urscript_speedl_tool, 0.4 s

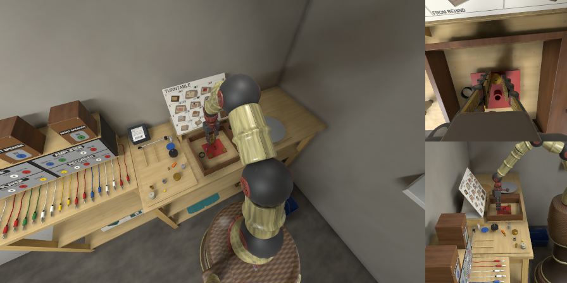R -6 834 622, 0 100 0, 91 0 41, 25. Base. Camera 899, 0 81 59, 100 0 0

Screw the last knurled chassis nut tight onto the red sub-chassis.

speedl(in_tool([0.000, 0.001, 0.001, -0.02, -0.01, 1.98]), a=5)
rq_move(217)
set_base([0.000, 0.000, 0.000])
